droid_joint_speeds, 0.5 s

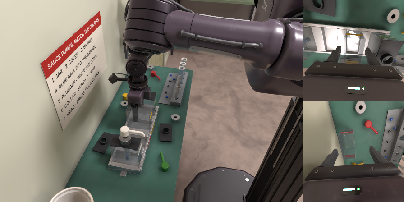R joints 102 41 -126 75 -65 16 36, 562 -328 871, 0 0 -100, -100 3 0, 92. L joints 98 4 -124 85 -57 10 -9, 471 1 826, 0 0 -100, 0 -100 0, 69. Torso joints 729. Base. Camera 285 657 1434, 16 -76 -63, -98 -21 0

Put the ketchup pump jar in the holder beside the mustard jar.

[-0.19, -0.01, 0.12, -0.11, 0.01, -0.09, -0.06, 0.16, 0.18, 0.07, 0.08, 0.14, -0.10, 0.10, 0.04, 0.37, -0.003, 0.000, 0.000, 0.000]
